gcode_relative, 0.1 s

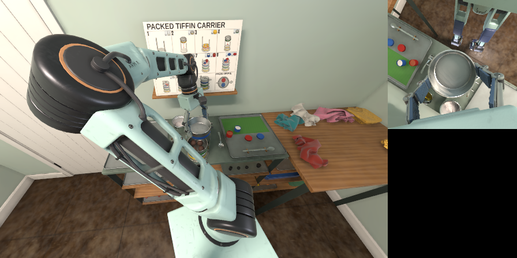R 388 -58 231, -22 -13 -97, -51 86 -1, 114. Base. Head -20 48. Camera -6 108 689, 63 -23 -74, -34 -94 0

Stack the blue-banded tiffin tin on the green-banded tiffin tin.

G91 G1 X-1.3 Y-0.6 Z-2.9 A0.0 B0.0 C0.0 S104.1
